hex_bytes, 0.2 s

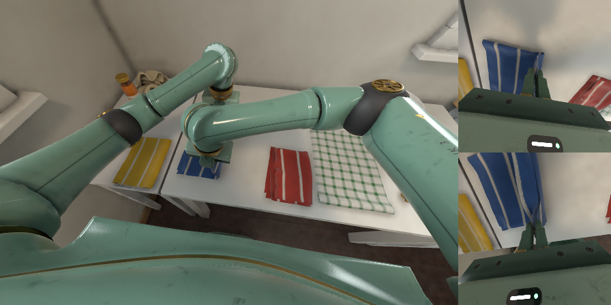R -54 425 217, -6 98 17, 98 9 -16, 6. L -26 426 376, -2 100 -3, 99 1 -17, 5. Base. Head 8 60. Camera 527, 0 87 50, 100 0 0

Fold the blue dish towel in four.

7F374F87C7E48037FCF0D80073B86F7D97F8803FC2800800800800800
